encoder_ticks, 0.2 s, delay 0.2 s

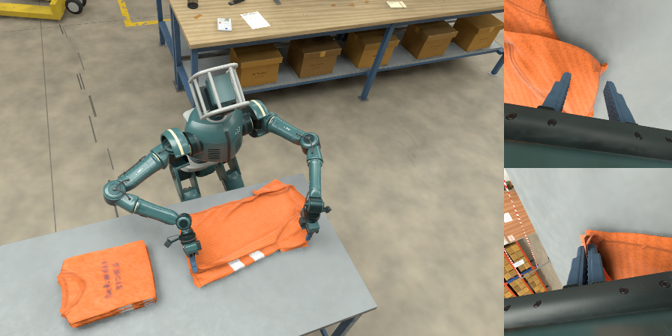R joints 81 76 -98 122 -146 59 -13, 498 -357 851, 69 -15 -71, -69 14 -71, 3. L joints 101 18 -114 58 -71 77 -73, 602 149 878, 3 0 -100, 94 -33 2, 50. Torso joints 314. Base. Camera 1178 -677 2407, -50 41 -76, 54 84 9
2968,2917,928,3434,381,2714,1899,3,3198,2254,751,2712,1243,2928,1213,50,314,0,0,2048

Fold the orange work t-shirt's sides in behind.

2968,2918,928,3434,380,2714,1900,1,3163,2205,751,2618,1260,2944,1265,50,314,0,0,2048
